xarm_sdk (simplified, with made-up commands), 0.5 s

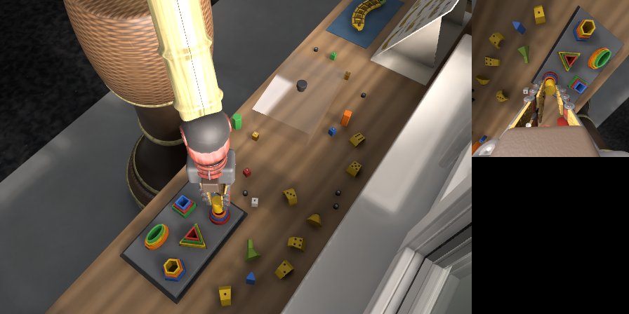R 543 -200 887, 0 1 -100, -70 -72 0, 24. Base. Camera 859 -409 1684, -39 34 -85, 68 74 -2
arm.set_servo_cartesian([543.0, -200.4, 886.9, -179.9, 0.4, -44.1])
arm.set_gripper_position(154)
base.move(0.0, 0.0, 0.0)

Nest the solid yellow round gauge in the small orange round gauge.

arm.set_servo_cartesian([543.5, -199.6, 884.2, -179.9, 0.2, -44.2])
arm.set_gripper_position(1)
